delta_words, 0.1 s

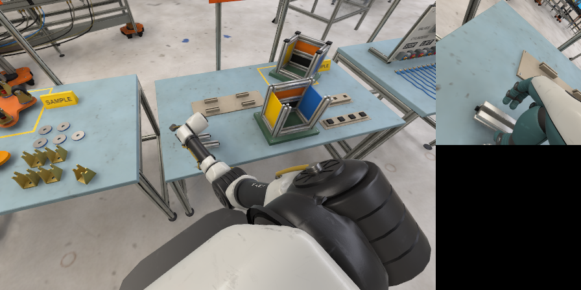R -116 716 569, 0 100 0, -20 0 98, 44, tips 15 17 124, 24 76 125, 6 76 126, -10 40 66, -21 39 60. Base. Head -35 55. Camera 766, 0 82 57, 100 0 0

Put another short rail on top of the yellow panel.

R down 20 tipaway 0 close 1t500500500i500500500m500500500r500500500l499500500 B500500500 E500500
